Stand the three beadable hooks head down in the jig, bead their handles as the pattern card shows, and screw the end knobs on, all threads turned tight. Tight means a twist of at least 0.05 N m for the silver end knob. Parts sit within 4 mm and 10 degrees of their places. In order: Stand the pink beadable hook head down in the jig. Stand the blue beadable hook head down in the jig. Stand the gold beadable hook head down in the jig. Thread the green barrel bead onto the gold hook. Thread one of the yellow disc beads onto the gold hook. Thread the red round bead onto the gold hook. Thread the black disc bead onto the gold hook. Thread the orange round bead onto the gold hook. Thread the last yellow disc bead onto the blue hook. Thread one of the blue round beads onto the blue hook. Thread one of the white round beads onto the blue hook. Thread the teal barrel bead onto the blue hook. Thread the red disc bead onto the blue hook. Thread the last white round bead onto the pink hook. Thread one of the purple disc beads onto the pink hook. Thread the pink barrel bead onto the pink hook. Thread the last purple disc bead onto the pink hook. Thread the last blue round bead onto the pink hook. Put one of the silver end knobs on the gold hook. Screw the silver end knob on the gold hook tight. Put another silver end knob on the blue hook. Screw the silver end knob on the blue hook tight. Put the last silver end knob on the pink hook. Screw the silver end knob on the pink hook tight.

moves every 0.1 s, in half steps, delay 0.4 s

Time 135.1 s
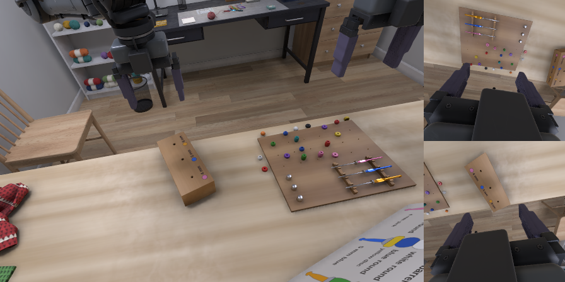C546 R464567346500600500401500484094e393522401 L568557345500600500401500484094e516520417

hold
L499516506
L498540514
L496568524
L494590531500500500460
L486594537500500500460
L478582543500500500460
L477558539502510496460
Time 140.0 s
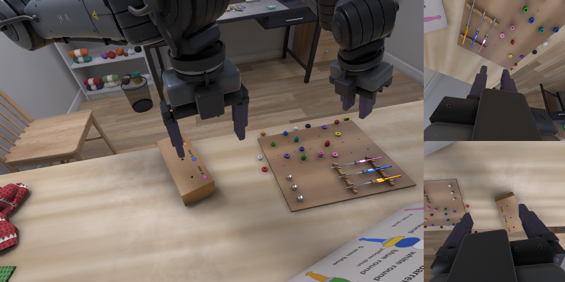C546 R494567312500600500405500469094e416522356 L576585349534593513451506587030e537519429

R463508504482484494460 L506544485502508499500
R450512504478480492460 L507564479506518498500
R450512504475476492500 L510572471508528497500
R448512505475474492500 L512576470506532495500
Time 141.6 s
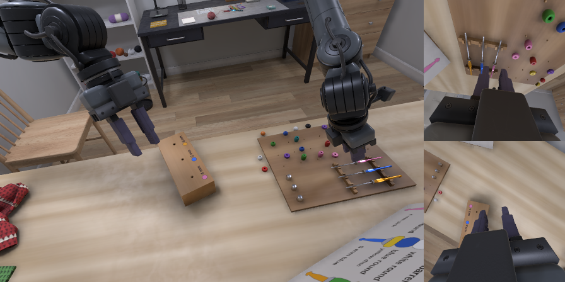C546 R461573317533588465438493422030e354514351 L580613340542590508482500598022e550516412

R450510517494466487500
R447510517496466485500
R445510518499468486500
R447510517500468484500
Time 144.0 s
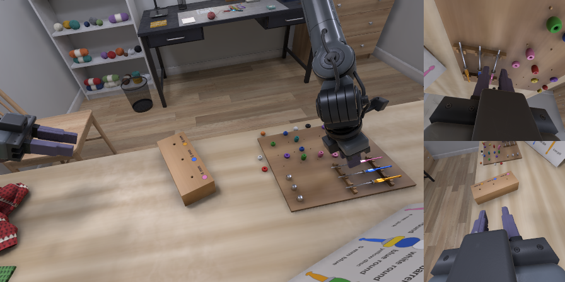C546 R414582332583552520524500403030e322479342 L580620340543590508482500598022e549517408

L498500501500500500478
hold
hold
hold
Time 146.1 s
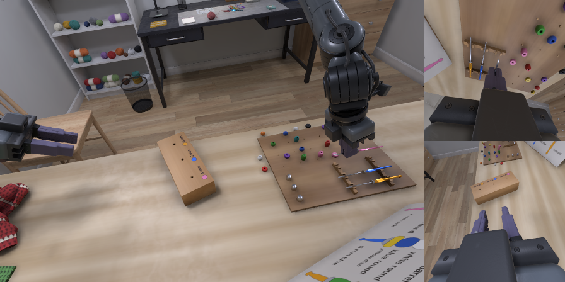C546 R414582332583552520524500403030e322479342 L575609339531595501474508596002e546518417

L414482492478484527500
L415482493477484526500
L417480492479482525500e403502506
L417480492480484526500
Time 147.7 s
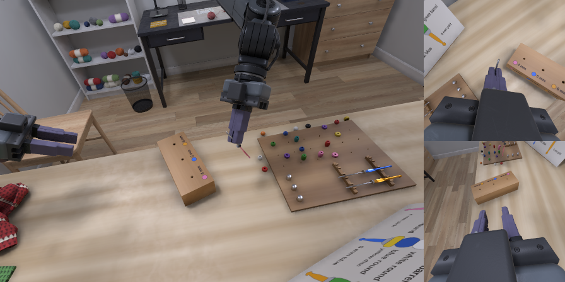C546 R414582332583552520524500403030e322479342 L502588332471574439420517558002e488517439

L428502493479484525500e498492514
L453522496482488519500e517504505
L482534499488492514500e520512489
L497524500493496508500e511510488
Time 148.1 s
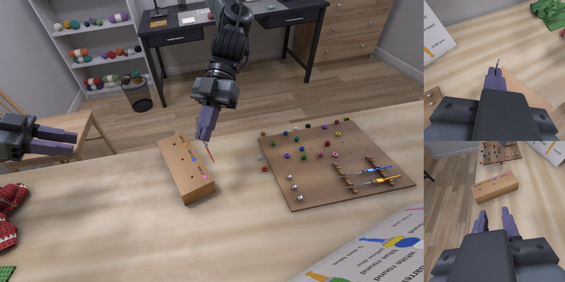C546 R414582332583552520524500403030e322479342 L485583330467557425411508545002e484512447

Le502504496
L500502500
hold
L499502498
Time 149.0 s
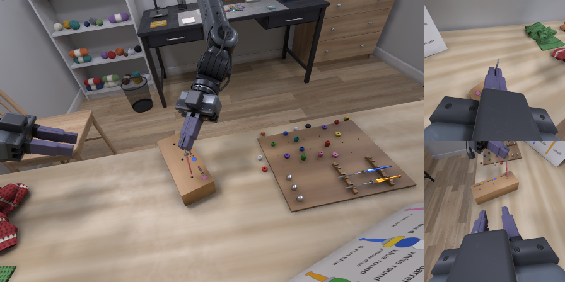C546 R414582332583552520524500403030e322479342 L476588329467543416407500537002e486513447

L500536500
L500520500
L500506500
hold
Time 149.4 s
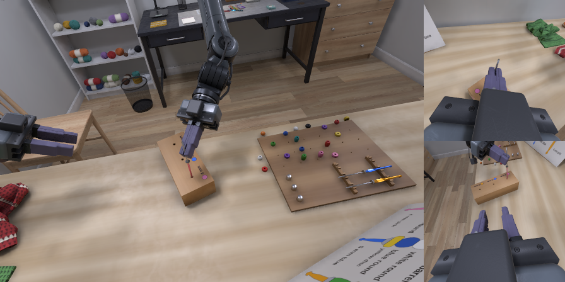C546 R414582332583552520524500403030e322479342 L476595329467542416407500537002e488516443

hold
L500500500500500500520
hold
hold
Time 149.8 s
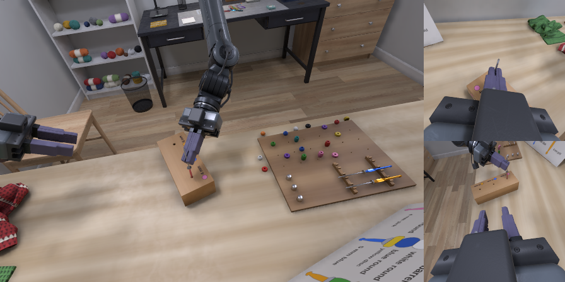C546 R413582332583552520524500403030e322479342 L476600329467543416407500537002e490517440

hold
hold
hold
L502498503
L509490521502500499500
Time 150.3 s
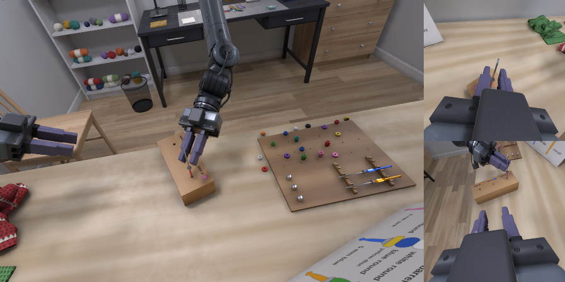C546 R414582332583552520524500403030e322479342 L476600329467543416407500537022e490517440

L518482539503502495500
L532482546512508486500
L547484539518514478500
L561492523521516475500
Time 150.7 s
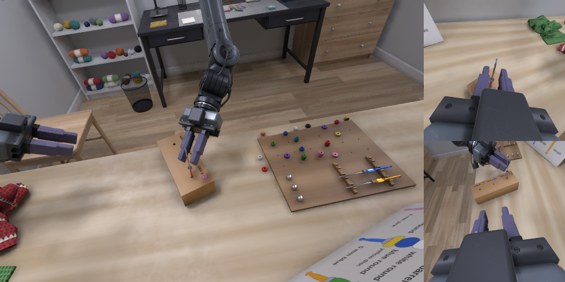C546 R413582332583552520524500403030e322479342 L476600330467543416407500537022e490517441

L571502505521516475500
R500500500 L572506494520516474500e545512489
L572508494520516474500e545514482
L575510494521516475500e549516479
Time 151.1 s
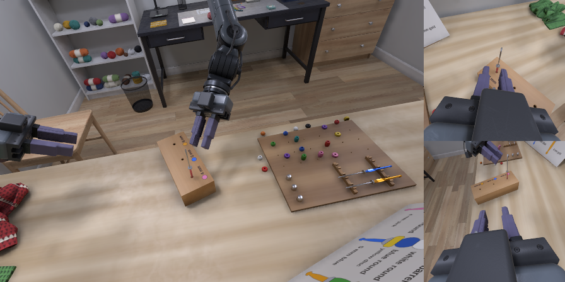C546 R413582332583552520524500403030e322479342 L484596339467555423411507544022e493513450

L575514494523516474500
L572514494523516474500
L572516494521516475500
L575516494521516475500
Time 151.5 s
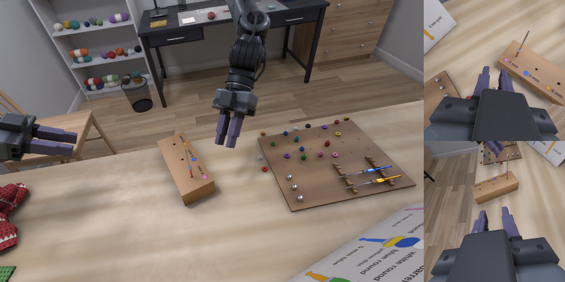C546 R413582332583552520524500403030e322479342 L501598338471573438419516557022e503515449

L575516494522516473500
L573516496522516473500
L573516496521516475500
L576516496521516475500
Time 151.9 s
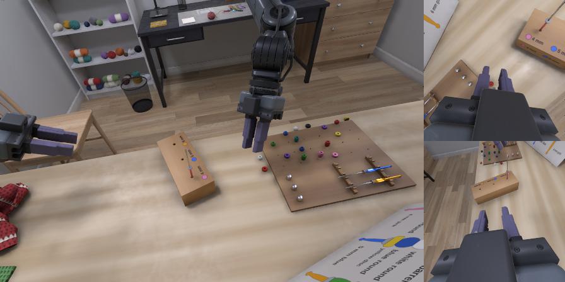C546 R413582332583552520524500403030e322479342 L517601337480587454431521569022e515518443

L576516496523516474500e544504455
L575516494523516474500e544500455
L573514493520516474500e548496454
L575514494520516474500
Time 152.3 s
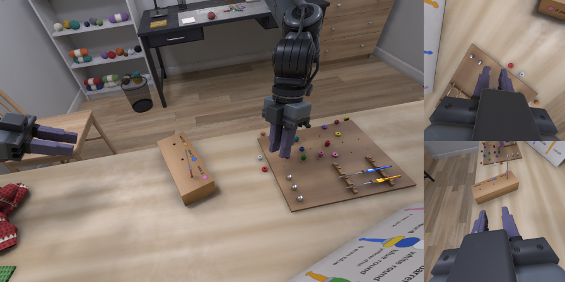C546 R413582332583552520524500403030e322479342 L534604336494595471444521580022e527520435

L576514496523516474500
L576512493522516473500
L576510493520514474500
L575512494521514475500
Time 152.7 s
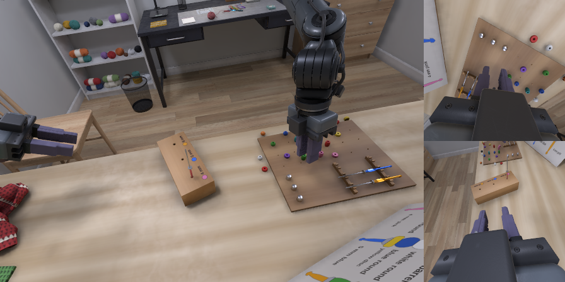C546 R414582332583552520524500403030e322479342 L551608335510599486459517590022e537520425

L573510493521516475500
L565508492517514479500
L553508496512508486500
L527504499507504492500
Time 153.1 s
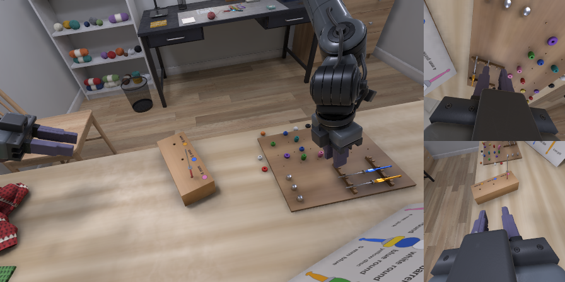C546 R413582332583552520524500403030e322479342 L568611334529596500472508596022e548517413

L507500499
hold
hold
L500514500
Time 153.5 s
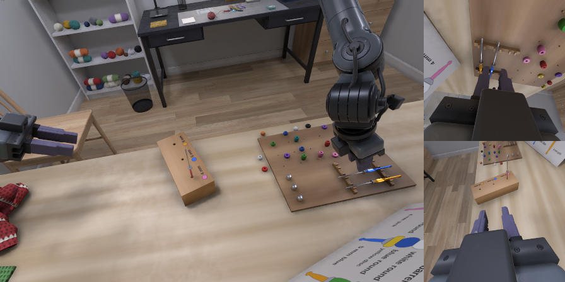C546 R414582332583552520524500403030e322479342 L581613332542590508481500598022e554514403

L500528500
L499536498
L499538498
L500534500
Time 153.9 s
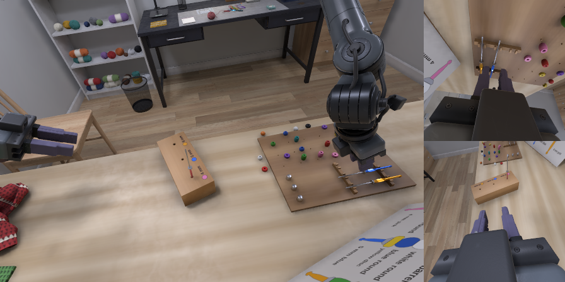C546 R414582332583552520524500403030e322479342 L581613332543590508481500598022e554513402

L500528500
L500516500
hold
L500500500
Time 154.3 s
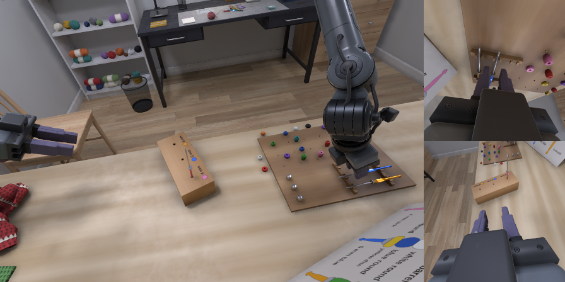C546 R413582332583552520524500403030e322479342 L581621332543590509481500598022e553514397

L500500500499500498478
hold
hold
hold
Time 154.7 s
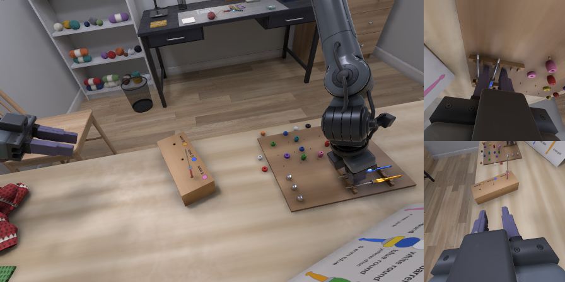C546 R414582332583552520524500403030e322479342 L582624332543590508481500598022e551514394

hold
hold
hold
hold
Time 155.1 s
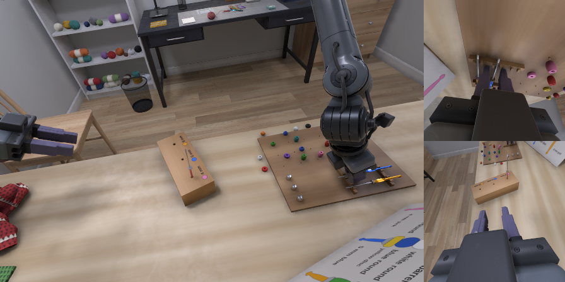C546 R413582332583552520524500403030e322479342 L581624332543590508481500598013e551514395

L498476501498500504500
L494450499495498507500
L486432501490492513500
L466428502483486521500
L444440506480484526500
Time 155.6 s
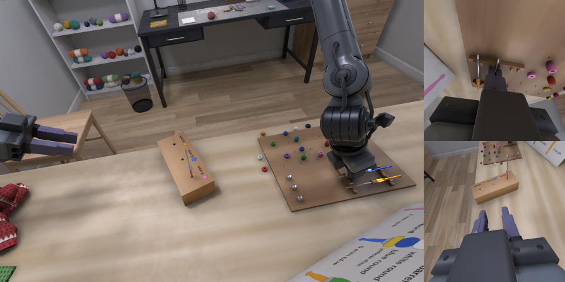C546 R413582332583552520524500403030e322479342 L581624332543590508481500598002e551514395

L426456510478484527500e447524568
L415470512478482527500
L410478513480482526500
L408482512480484526500
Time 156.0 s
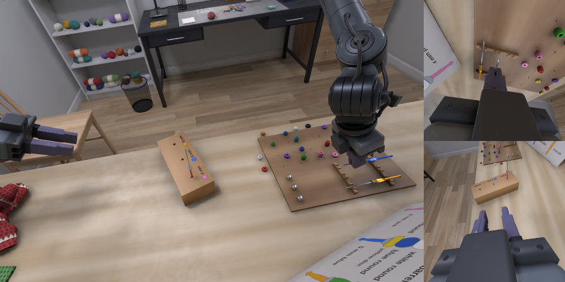C546 R414582332583552520524500403030e322479342 L577610332534594502476506597002e553514408

L406482511478484527500
L406482511478484527500
L408482509477484526500
L409480511477484526500e435498549
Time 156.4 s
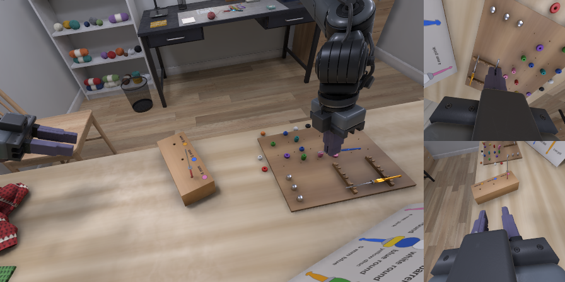C546 R413582332583552520524500403030e322479342 L559602334515598490461515591002e541519422

L411480510480484526500
L409480508480484526500
L411478510477484526500
L410478513477484526500
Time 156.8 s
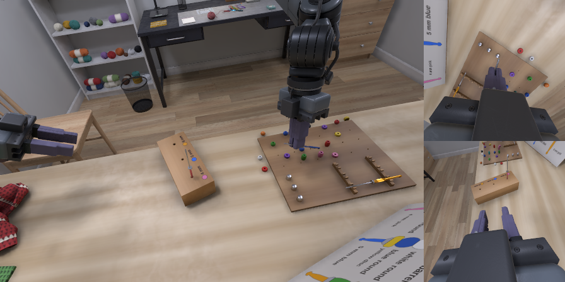C546 R414582332583552520524500403030e322479342 L539598337497596474447521582002e527521433

L412478511478484527500e432476544
L412476509478484527500e430474538
L411476510479484525500e432470536
L412476511479484525500e435468534
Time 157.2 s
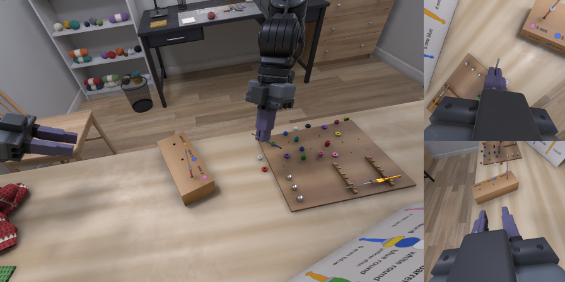C546 R413582332583552520524500403030e322479342 L519594339483589458433521571002e513518444

L413476510477484526500e436466528
L413476510477484526500e439464523
L413478513477484526500e442466518
L415486512478484527500
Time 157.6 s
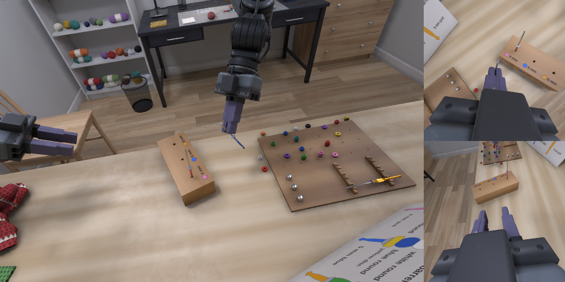C546 R414582332583552520524500403030e322479342 L499588341472576441421517559002e498512453

L422500511480486526500
L448520505482488519500e497504492
L478536502490492513500e524520489
L497526500495498507500e524516491
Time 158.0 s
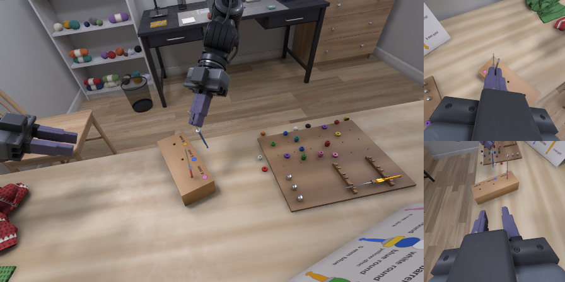C546 R413582332583552520524500403030e322479342 L479583344467558426412509546002e484505458

L501508502498500501500e510506497
L498502501
hold
hold
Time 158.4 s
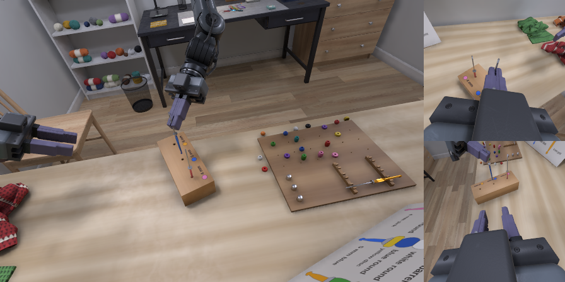C546 R413582332583552520524500403030e322479342 L468587345467543416407500537002e482505457

hold
L500512500
L500524497
L500534497
